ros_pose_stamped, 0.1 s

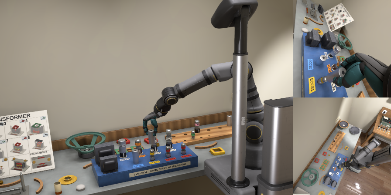R 302 392 190, 0 -1 -100, 82 58 0, 23, tips 13 19 104, 18 54 105, 4 54 106. Base. Camera -1118 843 793, 92 -29 -28, -31 -95 -5
pose: {position: {x: 0.3017, y: 0.3918, z: 0.1903}, orientation: {x: 0.459, y: 0.888, z: -0.003, w: 0.003}}
gripper: {position: 0.0229}
thumb: {thumb_x: 0.0131, thumb_y: 0.0188, thumb_z: 0.1044}
index: {index_x: 0.0179, index_y: 0.0544, index_z: 0.1054}
middle: {middle_x: 0.0035, middle_y: 0.0541, middle_z: 0.1057}
base: {forward: 0.0000, left: 0.0000, turn_left: 0.000}

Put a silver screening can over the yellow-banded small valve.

pose: {position: {x: 0.3007, y: 0.3927, z: 0.1729}, orientation: {x: 0.459, y: 0.888, z: 0.000, w: 0.001}}
gripper: {position: 0.0083}
thumb: {thumb_x: 0.0141, thumb_y: 0.0278, thumb_z: 0.1034}
index: {index_x: 0.0176, index_y: 0.0502, index_z: 0.1044}
middle: {middle_x: 0.0038, middle_y: 0.0493, middle_z: 0.1044}
base: {forward: -0.0001, left: 0.0000, turn_left: 0.000}
